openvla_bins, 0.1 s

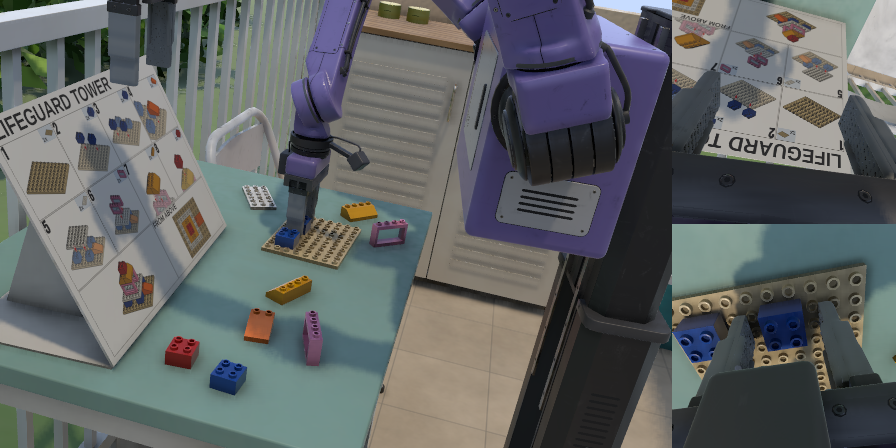R -60 -7 1214, -14 90 40, 26 -36 90, 53. L -215 -179 800, -14 90 40, -12 39 -91, 94. Base. Camera 515, 14 -90 -40

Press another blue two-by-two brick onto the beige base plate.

128 125 127 128 128 128 145 128 128 128 128 128 128 255 128 128 128
